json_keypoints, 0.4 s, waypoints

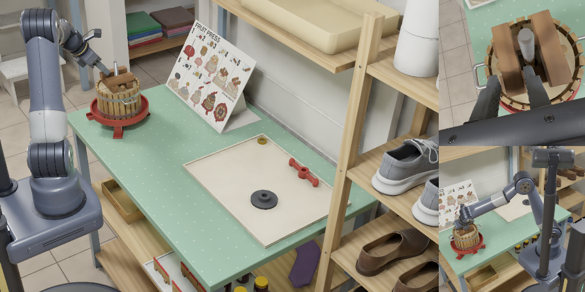R 418 399 1072, 60 -1 -80, -2 -100 0, 32. Base. Camera -313 -1351 2093, 47 66 -59, 82 -57 2
{"arm": {"points": [346.1, 400.0, 1167.8, 418.8, 424.8, 1072.0, 417.6, 372.8, 1071.8]}, "base": [0.0, 0.0, 0.000]}

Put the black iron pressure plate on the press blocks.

{"arm": {"points": [328.8, 357.0, 1206.7, 401.3, 381.9, 1110.8, 400.2, 330.0, 1110.5]}, "base": [0.0, -0.1, 0.000]}
